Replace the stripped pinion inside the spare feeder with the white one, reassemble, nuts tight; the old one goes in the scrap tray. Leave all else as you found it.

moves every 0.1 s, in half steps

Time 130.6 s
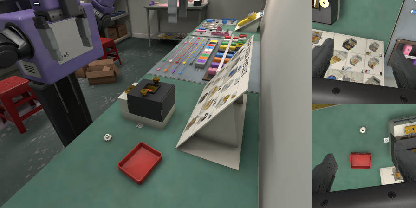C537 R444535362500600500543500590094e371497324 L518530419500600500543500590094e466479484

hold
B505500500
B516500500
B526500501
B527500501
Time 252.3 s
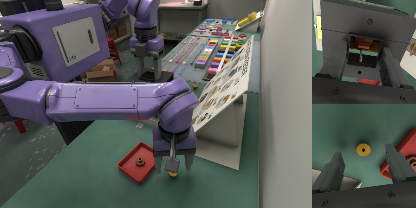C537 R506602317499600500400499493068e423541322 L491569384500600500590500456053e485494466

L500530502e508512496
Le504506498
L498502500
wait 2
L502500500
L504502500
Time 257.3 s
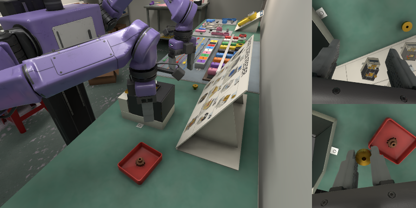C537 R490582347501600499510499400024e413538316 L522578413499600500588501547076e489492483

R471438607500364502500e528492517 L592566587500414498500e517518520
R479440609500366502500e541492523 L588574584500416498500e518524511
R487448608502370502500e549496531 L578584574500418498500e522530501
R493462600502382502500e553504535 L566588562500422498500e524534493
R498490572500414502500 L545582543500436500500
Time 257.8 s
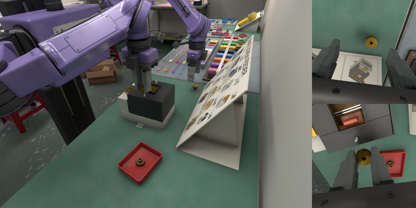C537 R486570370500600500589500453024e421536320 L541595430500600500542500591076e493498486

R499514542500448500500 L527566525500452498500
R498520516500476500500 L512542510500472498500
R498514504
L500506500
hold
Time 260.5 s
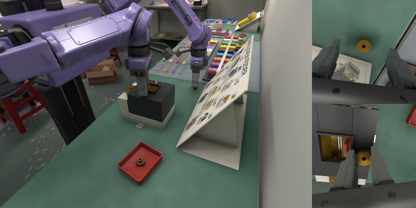C537 R486577374500600500473500404024e421527321 L543602432501600500527500596076e495501483

R500502500500662500500
R500502502500662500500e494452510
R500502502500660500500
R500502502500660500500
R500502502502660500500e494450516
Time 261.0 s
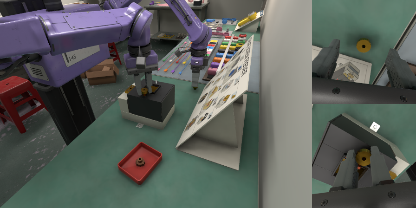C537 R486577374500600500404500471024e420516323 L543602432501600500527500596076e495501484

R500502502502662500500
R500502500502662500500e495450520
R500502500500662500500
R500502500500662500500e495446528
R500502500500660500500
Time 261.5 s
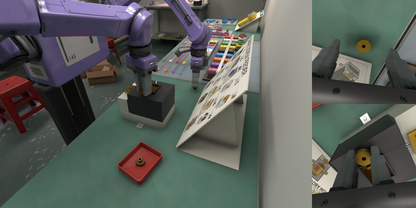C537 R486577374500600500441500581024e418505328 L543602432501600500527500596076e495501483

R500502502500660500500e495446536
R500502502500660500500
R500502502500662500500e495444546
R500502502500662500500
R500502502500662500500e496446556
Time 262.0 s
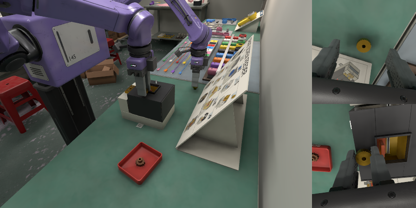C537 R486577374500600500537500593024e417494336 L543602432501600500527500596076e495501483

R500502502500660500500
R500502502500660500500e496448566
R500502502500660500500
R500502502500662500500e498454576
R500502502500662500500
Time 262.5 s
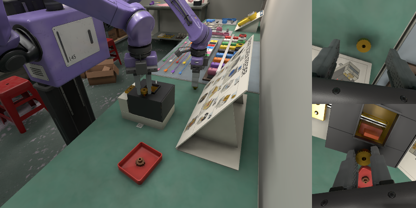C537 R486577374500600500600500496024e416483350 L543602432501600500527500596076e495501484

R500502502500654500500
R500500502500612500500
hold
hold
hold
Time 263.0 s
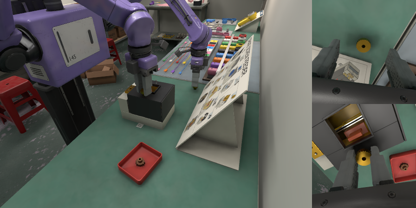C537 R486577374500600500573500432024e416478361 L543602432500600500527500596076e495501484

hold
hold
hold
R500502502500450500510
R500502502500400500509
R500502500500360500500e502530428
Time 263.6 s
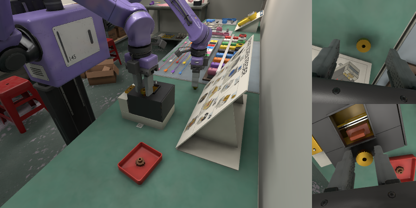C537 R486577374500600500585500448033e416479359 L543602432500600500527500596076e495501484

R500500498500346500500
R500500498500342498500e502544418
R502498498500340498500
R500500500500340500500e504554424
R500500500500340500500
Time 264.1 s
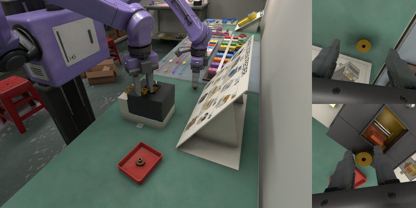C537 R486577374500600500586500552033e416487343 L543602432500600500527500596076e495501484

R500500500500340500500e506560436
R500500498500340500500
R500500498500340500500e507562448
R500500500500340500500
R500500500500338500500e507562458
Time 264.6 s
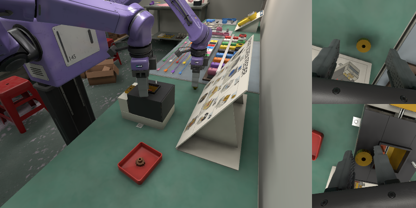C537 R486577374500600500491500600033e418499332 L543602432500600500527500596076e495501484

R500500500500338500500
R500500500500340500500e507560468
R500500500500340500500
R500500500500340500500e507560474
R500500500500340500500
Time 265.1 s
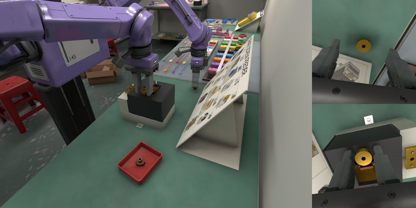C537 R486577374500600500406500535033e419511325 L543602432500600500527500596076e495501484

R500500500500338498500e507560480
R500500500500338500500
R500500500500338500500e508558486
R500500500500340500500
R500500500500340500500
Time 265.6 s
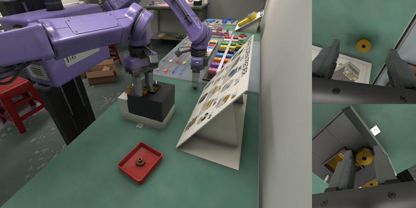C537 R486577374500600500428500431033e421522322 L543602432500600500527500596076e495501484

R500500498500340500500e506554492
R500500500500340500500
R500500500500340500500e510558498
R500500500500338500500
R500500500500338500500e510560502
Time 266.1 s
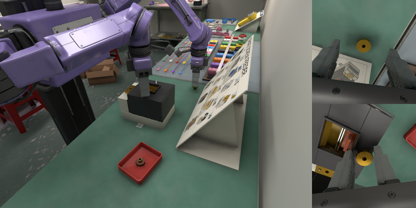C537 R486577374500600500519500402033e422532321 L543602432500600500527500596076e495501483

R500502500500338500500
R500502500500348500500
R500500500500390500500
R500500500500438500500
hold
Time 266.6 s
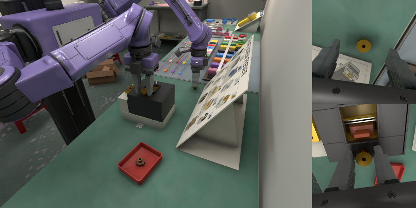C537 R486577374500600500594500465033e423541322 L543602432500600500527500596076e495501483

R500500500500492500500
hold
hold
hold
R500500500500500500467
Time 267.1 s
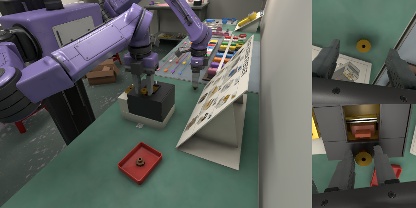C537 R487577374500600500595500469033e423541322 L543602432500600500527500596076e495501483

hold
hold
hold
R500500500500528500500e498498498
R500500500500576500500
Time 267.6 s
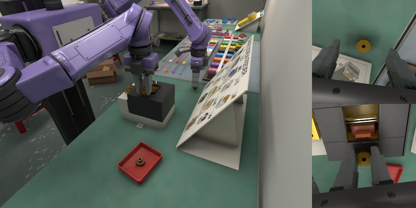C537 R486577374500600500593500462024e423541322 L543602432501600500527500596076e495501483

R500500500500620500500
R500500500500646500500e494450496
R500500500500656500500
R500500500500660500500e494450500
R500500500500660500500
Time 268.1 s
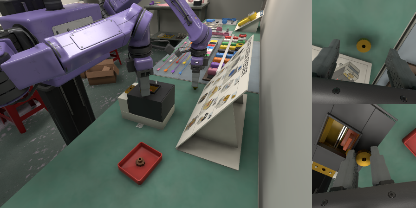C537 R487577374500600500518500402024e422532321 L543602432500600500527500596076e495501483

R500500500500662500500e490446502
R500500500500662500500
R500500502500662500500e490446506
R500500502500660500500
R500500502500660500500e492452510
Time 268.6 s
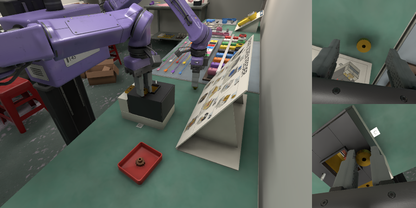C537 R486577374500600500426500433024e420521322 L543602432501600500527500596076e495501484

R500500502500660500500
R500500502500662500500e492450514
R500500502500662500500
R500500502500662500500e493446520
R500500502500662500500
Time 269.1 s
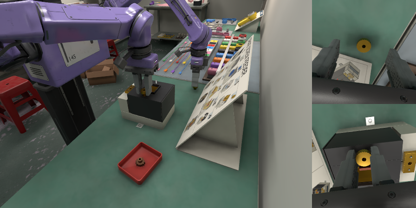C537 R486577374500600500407500537024e419510325 L543602432501600500527500596076e495501483

R502500502500660500500e493446528
R502500502500660500500
R502500502500660500500e495446536
R502500502500662500500
R502500502500662500500e495444544
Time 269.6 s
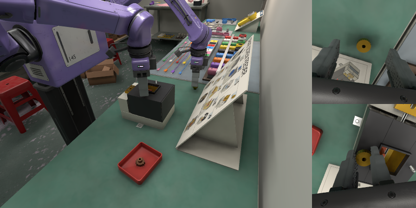C537 R486577374500600500504500600024e417499332 L543602432501600500527500596076e495501484

R502500502500662500500
R502500502500662500500e496444554
R502500500500660500500
R502500500500660500500e496448566
R502500500500660500500
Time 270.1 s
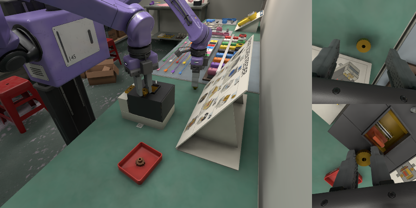C537 R486577374500600500587500550024e416487343 L543602432501600500527500596076e495501484

R502500500500662500500e498454576
R502500500498662500500
R500500500498662502500
R500500500498634500500
R500500500498586500500
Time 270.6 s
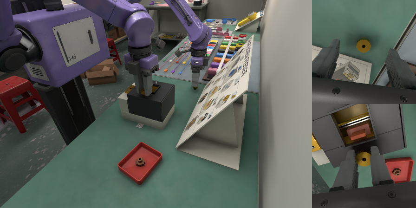C537 R486577374500600500580500440024e416479360 L543602432500600500527500596076e495501484

hold
R500500500500514500500
hold
hold
R500500500500450500510
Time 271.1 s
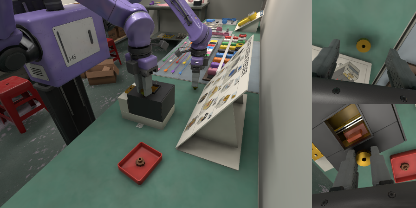C537 R486577374500600500573500432024e416478363 L543602432500600500527500596076e495501484

R500500500500400500509e500518446
R500500500500360500500
R500500498500346500500e502538416
R500500498500340500500
R500500500500340500500e502550418
